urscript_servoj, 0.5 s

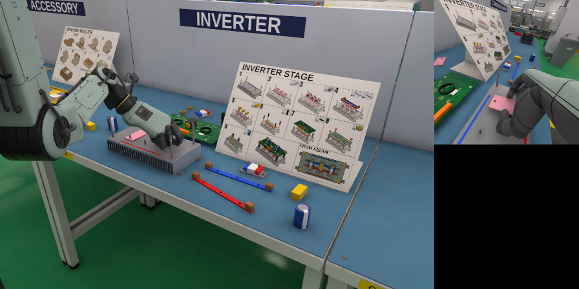R joints -32 -3 97 -44 -94 126, 499 69 56, 42 0 -91, 2 -100 1, 18, tips 22 30 129, 23 81 131, 8 54 78, -13 51 69. Torso joints 763. Base. Camera -163 -542 517, 74 49 -46, 55 -84 0
servoj([-0.5629, -0.0580, 1.6971, -0.7677, -1.6436, 2.2034])
rq_move(214)
set_thumb([0.022, 0.030, 0.129])
set_index([0.023, 0.081, 0.131])
set_middle([0.008, 0.054, 0.078])
set_ring([-0.013, 0.051, 0.069])
set_torso([0.763])
set_base([0.000, 0.000, 0.0000])

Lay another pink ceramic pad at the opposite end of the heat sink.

servoj([-0.5600, -0.0574, 1.6657, -0.7659, -1.6189, 2.2224])
rq_move(247)
set_thumb([0.022, 0.032, 0.128])
set_index([0.023, 0.077, 0.130])
set_middle([0.008, 0.054, 0.077])
set_base([0.000, 0.000, -0.0004])
